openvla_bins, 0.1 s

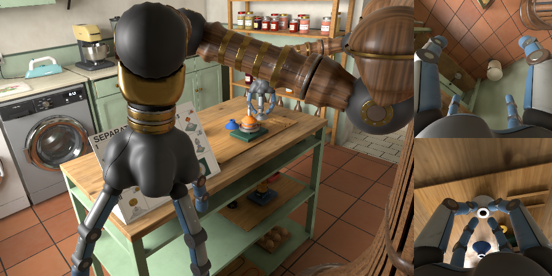R 289 -144 1654, 6 89 44, -22 44 -87, 40, tips 0 -29 179, 29 0 179, 0 30 179, -30 0 179. L -86 144 473, -9 89 44, 70 -26 67, 195, tips 0 110 179, 110 0 179, 0 -110 179, -110 0 179. Base. Camera 1491, -6 -89 -44

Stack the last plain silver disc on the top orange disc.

128 129 129 128 128 128 40 128 131 128 126 128 128 128 126 128 129 128 128 128 128 128 128 128 128 255 128 128 128 128 128 128 128 128 128 128 128 128 128 128 128
